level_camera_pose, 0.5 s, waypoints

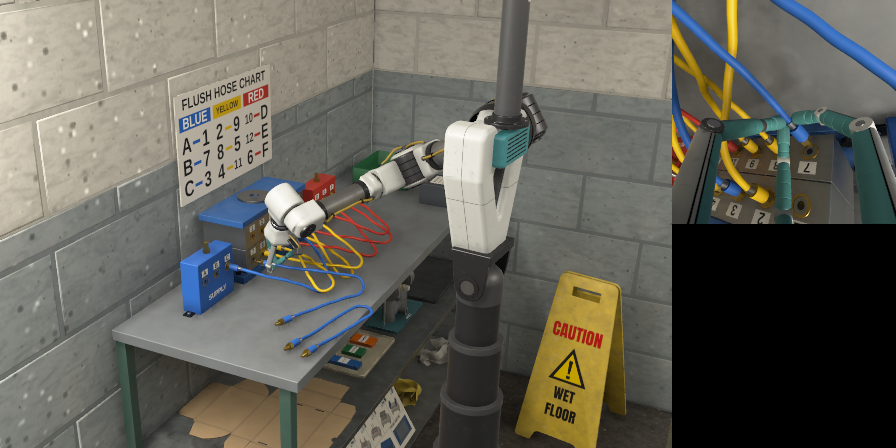R -158 970 2081, -12 82 56, -99 -3 -16, 3, tips 0 -3 197, 13 9 198, -4 2 198. Base. Camera 1027, 0 38 93, 100 -1 0
R460743770488582556401497484003t500500500i500500500m500500500 B500500500

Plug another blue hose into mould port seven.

R460743771488582555401496484036t500522490i467479484m530483483
